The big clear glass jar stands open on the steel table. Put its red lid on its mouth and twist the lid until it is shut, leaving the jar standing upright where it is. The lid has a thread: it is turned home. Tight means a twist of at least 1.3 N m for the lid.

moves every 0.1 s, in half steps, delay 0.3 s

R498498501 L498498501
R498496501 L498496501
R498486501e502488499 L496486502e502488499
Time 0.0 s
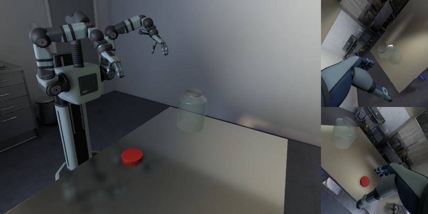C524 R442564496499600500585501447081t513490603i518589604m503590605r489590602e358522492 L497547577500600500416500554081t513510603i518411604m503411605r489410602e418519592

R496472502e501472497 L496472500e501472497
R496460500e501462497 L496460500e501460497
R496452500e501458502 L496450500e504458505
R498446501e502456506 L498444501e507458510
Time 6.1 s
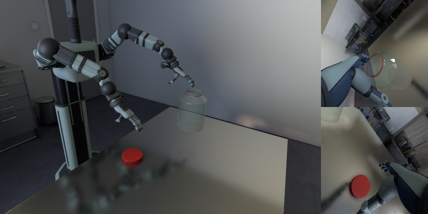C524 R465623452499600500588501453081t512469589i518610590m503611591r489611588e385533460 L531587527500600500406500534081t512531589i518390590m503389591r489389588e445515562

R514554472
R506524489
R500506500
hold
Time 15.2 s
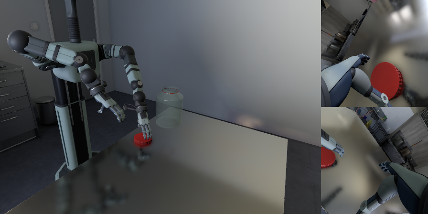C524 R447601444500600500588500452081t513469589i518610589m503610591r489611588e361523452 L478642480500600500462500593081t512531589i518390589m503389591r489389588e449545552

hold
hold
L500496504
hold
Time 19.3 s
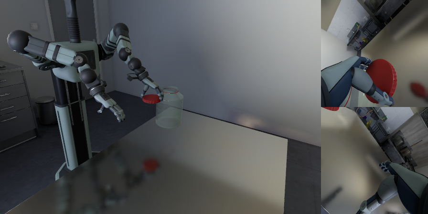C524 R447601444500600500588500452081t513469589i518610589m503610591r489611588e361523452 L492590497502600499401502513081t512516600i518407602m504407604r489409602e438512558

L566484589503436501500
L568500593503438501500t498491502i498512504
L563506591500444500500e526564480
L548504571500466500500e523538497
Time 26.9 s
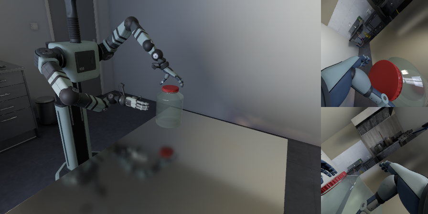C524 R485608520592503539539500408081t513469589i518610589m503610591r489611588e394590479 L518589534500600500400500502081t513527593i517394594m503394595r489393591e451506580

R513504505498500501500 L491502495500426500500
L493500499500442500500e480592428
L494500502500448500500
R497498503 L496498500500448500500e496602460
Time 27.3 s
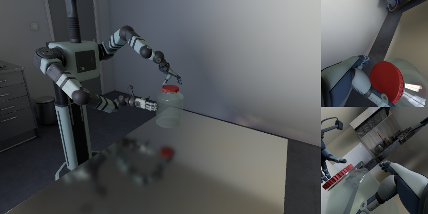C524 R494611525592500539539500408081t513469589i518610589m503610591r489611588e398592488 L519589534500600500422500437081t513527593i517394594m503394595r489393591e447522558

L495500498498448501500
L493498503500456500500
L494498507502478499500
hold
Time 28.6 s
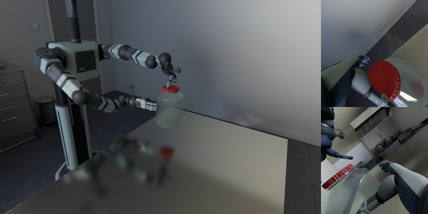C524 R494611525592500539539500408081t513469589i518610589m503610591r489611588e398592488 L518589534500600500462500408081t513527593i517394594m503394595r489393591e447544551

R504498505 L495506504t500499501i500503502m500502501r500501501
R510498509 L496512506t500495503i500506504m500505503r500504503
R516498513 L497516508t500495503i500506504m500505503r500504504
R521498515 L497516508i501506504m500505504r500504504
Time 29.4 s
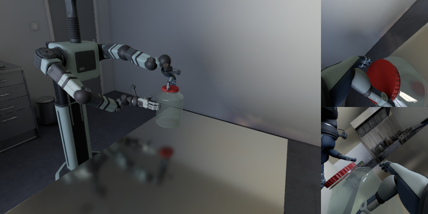C524 R498611528592500539539500408081t513469589i518610589m503610591r489611588e400592493 L518593535500600500462500408081t513523596i518402599m503399599r489398595e447545551

R516498513501498502500 Li500505503m500505503r500505503
R510498509 Li500503502m500505503r500506503
R503498503500500500500 Lm500505503r500505502
Lm500505501r500506501
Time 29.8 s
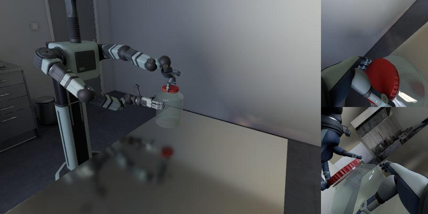C524 R503611531592500539539500408081t513469589i518610589m503610591r489611588e402592497 L518594535500600500462500408081t513526594i518406602m504405602r489405600e447545551

Lm500505500r500505500
Lm500505500r500505500
Li500505502m500501500
Lt500489506i499512504m500504501r500502500
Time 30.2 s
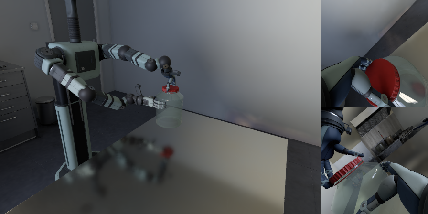C524 R504611532592500539539500408081t513469589i518610589m503611591r489611588e402592498 L518594535500600500462500407081t513527594i518406602m504411605r489412602e447545551

Lt500478510i499519505m500508501
R495498498 Lt501470511i499523505m500511501
hold
Lt500476508i499519504m500509500r500505501
Lt499480506i499518504
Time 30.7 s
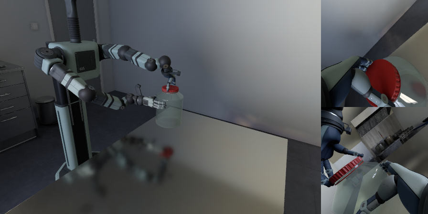C524 R504611532592500539539500408081t513469589i518610589m503611591r489611588e402592497 L518593535501600500462500407081t513524596i518409604m503414605r489416602e447545551

Lt498481506
R505498502 L496512502501506502500
R515498505 L496514502501522502500
R523500508 L498516505503542501500
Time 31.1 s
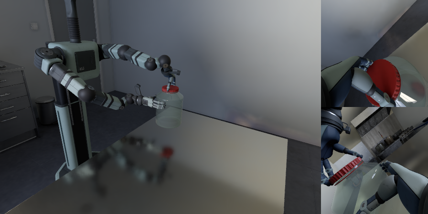C524 R504611531592500539539500408081t513469589i518610589m503611591r489611588e402592497 L518593535501600499462500408081t514522598i519409603m503413606r489417602e447544551

R526500511 L499518509503558503500t497482506
R526500511 L496518506503576503500
R520500507i499499502 L491520499502594504500t491482505m501509500r501503500
Rm500497502 L486520493502602504500t494477507m500508501
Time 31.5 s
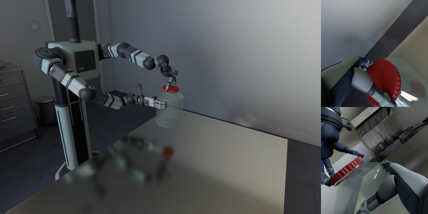C524 R507611532592500539539500408081t513468589i518611588m503612590r489611588e403592501 L518593535501600499443500418081t517522598i518409603m503414606r489418602e447535553

Rt498501501i499497503 L482522494502602504500
L482522494502588504500
Ri499496503m500496503 L481522497502564504500
Rt497501500m499495503 L480522498502546504500
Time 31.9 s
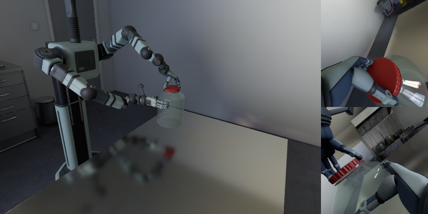C524 R509611533592500539539500408081t514468588i518612588m504613589r490612587e404592502 L520593536502600500404501470081t521520599i519406602m503412605r489416602e453512574

Ri499495503 L478524499503540503500
Rt496501500m499494503r500498501 L478524499503540503500
Ri499495504m499494504 L478526500502542504500
Rt496502501 L478526500502542504500
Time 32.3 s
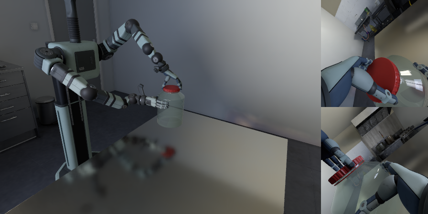C524 R508611533592500540540500408081t514468588i518612589m504613589r490612587e404592501 L519593535501600499401501513081t519518600i519405601m502410605r488414602e455508584

R511498500i499495504m499494504 L478526500503540503500
Rt496502502i499494504m499493504 L478526500503540503500
Rt497502502 L478526500502542504500
R509498501t497502502 L478526500502542506500
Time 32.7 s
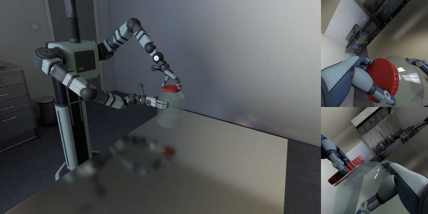C524 R508611533592500540540500408081t514468588i518612589m504612590r490611587e404592501 L519593535502600499409502540081t516517601i518404601m502409605r488413601e456507591

Rt496502502i500493504m499492505 L478526500504544505500
L478526500503540503500
L477526501502532504500t492482505i502523507m504512501
Ri500493505m499491505 L477526501502526506500
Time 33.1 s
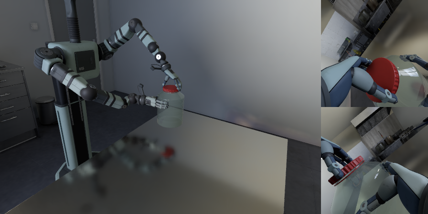C524 R508611533592500538538500408081t513468589i517612589m503612590r490611587e404592502 L519593535501600499422502562081t522517601i515404601m500410605r486415602e458508596

Ri500492505 L477528501504524505500
R511500500m499490505r500498502 L478528500503524503500
Rt497502501i500492506 L477528501504524505500
R509498501 L477528501502526506500
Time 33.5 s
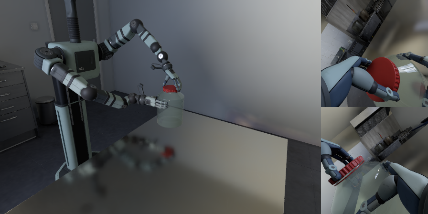C524 R508611533593500537537500407081t513469589i518611588m503612590r490611587e404592502 L519593535502600499431502573081t527516600i514404601m499411605r485416602e459509598

Ri499491506m499490506r499498502 L477528501502526506500
R511498500m499490506 L477528503504526505500t488482505
R500500500500500500500t497502501m499490506 L500500500500500500500
Lt487481505
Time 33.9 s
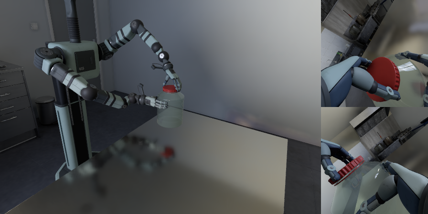C524 R508611533593501536536500407081t512469589i518611589m504612590r490611588e404592502 L519593534502600498438502578081t529516600i513404601m499411605r485417602e460509599

Ri500493505r500500499
Ri500495504r501501499 Lt492477505i501521506m502511500r502505501
Ri500496503m499494503 L491502499499506498500t493476505i500522506
Rt499501501 Lt494475505m502512500
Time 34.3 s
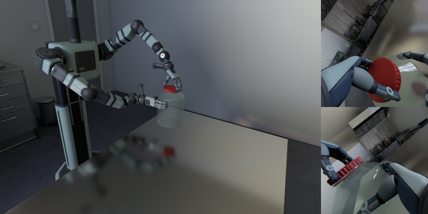C524 R508611532594501535535500406081t512469589i518608591m503608592r489610589e404592502 L520592534501600499436502577081t527517600i516407602m501412606r487416602e460509599

R496500500t500501500m499495502r500501499 L494502501500498500500
R488500497i500497502 L498502501503490501500
R475498491t501500500i499498501m499496501 L508502499502490499500
R459498485m500499500 L517502493499494498500t495475505m501512500r502504500
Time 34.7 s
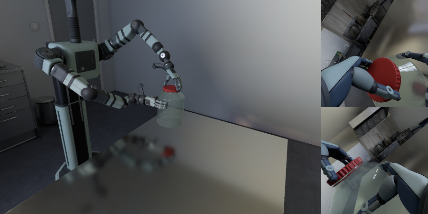C524 R507611532594501535535500406081t511469589i518607592m503607593r490611588e404592502 L520592535500600499434500576081t528517600i515407602m501412606r487417602e460509598

R443498479t501499500i500504497m500504498 L534502488499494498500
R433498474i501505497m501506498 L550502481501494497500t496474505
R431500471m501505497 L567502474501490497500
R434500472 L577502472498488496500
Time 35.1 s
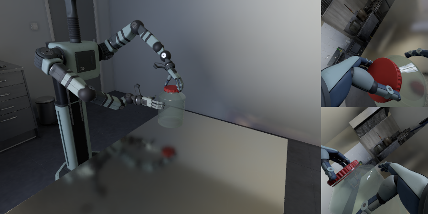C524 R499611529593501536536500407081t512470589i517606593m503605593r490611587e401592494 L524592534499600500431499572081t529517600i516408603m501413605r487418602e461511595

R446498480m500501499e481504471 L573502473498488496500
R462498488i500500499 L564502477499490498500
R481500495 L545502483499494498500
R493500499 L528502490500496496500
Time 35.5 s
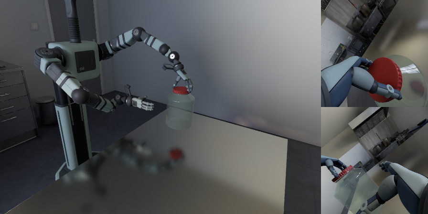C524 R486611524593501536536501407081t512469589i518610590m503610591r490611587e397591485 L539592528499600500426499567081t531517600i516408603m501413605r487418602e465524585

L514502496t493474505i499520505r501502500
hold
hold
hold
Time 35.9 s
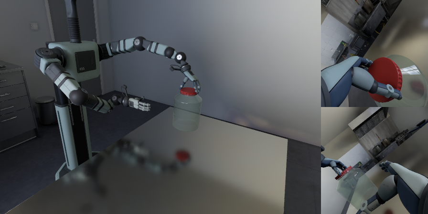C524 R484611523593501536536501407081t512469589i518610589m503610591r490611587e396592484 L546592525499600500423499564081t532517600i515407603m501413605r487418602e466534579

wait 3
R499498503
Lt493473505i501519505
hold
hold
L499502503499500498500t497480506i500511504m501507501r501501500
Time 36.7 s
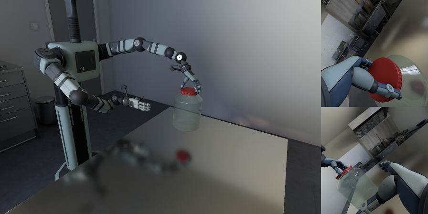C524 R484611523593501536536500407081t512469589i518610589m503610591r490611587e396592485 L546592525499600500424499564081t532516600i515407602m501413605r487418602e466535579

L497500503500500500500t499497501i500502501m500501500r500501500
L497498503t500501500i500499500m500499500r500499500
L497496503498498496500
R496498500 L496498502489486485500t499500500i500499499m500499500r500498500
L494504496482472473500t500499500m500499500r500498500
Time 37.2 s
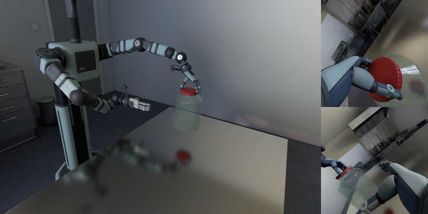C524 R484611523593501536536501407081t512469589i518610589m503610591r490611587e396592485 L546592525498600501424498565081t533518599i515406602m501412605r487417602e466535579

L492500497480466467500t499502498i499495497m500496498r500496500e494460522
L492490501481464465500t488504498i501493495m501491495r501490497
L506488498486474473500t487505496i502491493m502488492r502484493
L521494489495488487500t486507494i502489492m502487491r502483490
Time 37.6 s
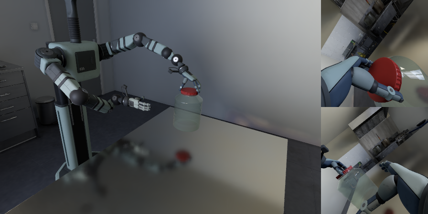C524 R483611523593501536536500407081t512469589i518610589m503610591r490611587e396592485 L546592525519598489414521547081t531522597i515406602m501409604r487413602e465525584

L535498485t489509491i502489491m502489492r501485490
L537498484t489508491i501491492m501491493r501491494
L517496493t490505492r501493495
L488492503
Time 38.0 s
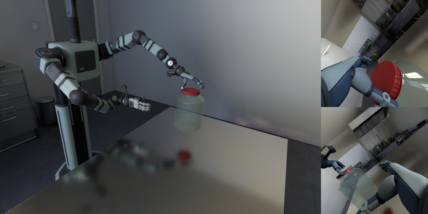C524 R484611523593501536536501407081t512469589i518610589m503610591r490611587e396592485 L551590523528595487413531538081t516530591i517395594m503395595r489396593e465527582

L463468516r500498498
L445440523t503502499
L432426529t506501501
L426428531t506501501
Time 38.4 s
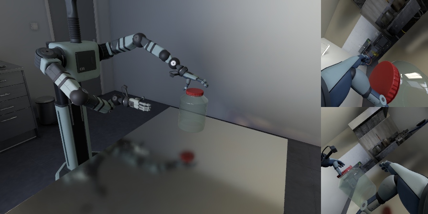C524 R484611523593501536536501407081t512469589i518610589m503610591r490611587e396592485 L551588523528595488413531538081t506531588i517390589m503390591r490389588e464524583

L437444527
L456464519
L476482510
L490492502
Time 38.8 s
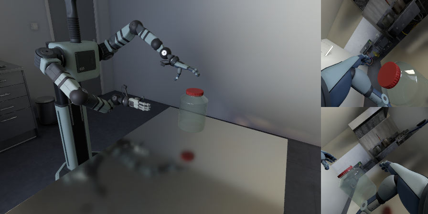C524 R483611523593501536536500407081t512469589i518610589m503610591r490611587e396592485 L537574530529595487413532538081t512531589i517390589m503390591r489389588e457507593

hold
hold
hold
R496498502
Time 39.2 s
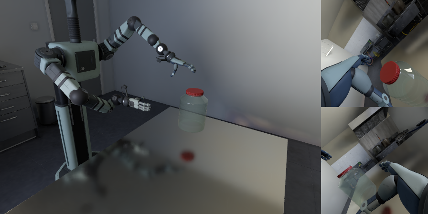C524 R484611523593501536536501407081t512469589i518610589m503610591r490611587e396592485 L534571531528595488413531538081t513532589i517390589m503390591r489389588e455504595

hold
L496498495
hold
hold
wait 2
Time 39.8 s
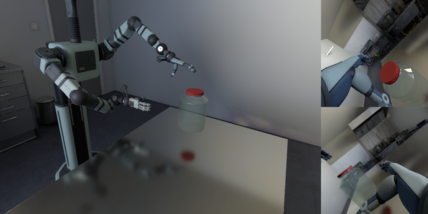C524 R484611523593501536536500407081t512469589i518610589m503610591r490611587e396592485 L534571530528595488413531538081t513532589i517390589m503390591r489389588e455504594

hold
hold
hold
hold
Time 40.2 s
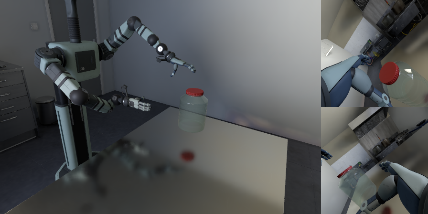C524 R484611523593501536536500407081t512469589i518610589m503610591r490611587e396592485 L534571530528595488413531538081t513532589i517390589m503390591r489389588e455504594

hold
hold
hold
hold
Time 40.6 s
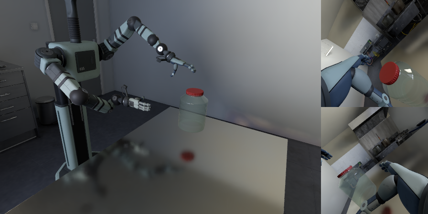C524 R484611523593501536536501407081t512469589i518610589m503610591r490611587e396592485 L534571530528595488413531538081t513532589i517390589m503390591r489389588e455504594

done
